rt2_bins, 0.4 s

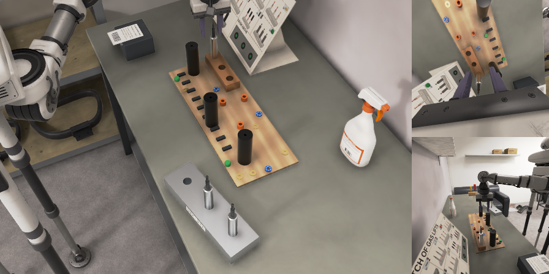R 793 137 246, -1 0 -100, -98 19 1, 40. Base. Camera 318 -953 1209, 23 58 -78, 91 -42 -4

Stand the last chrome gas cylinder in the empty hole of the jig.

0 161 192 115 128 128 128 162 128 128 128
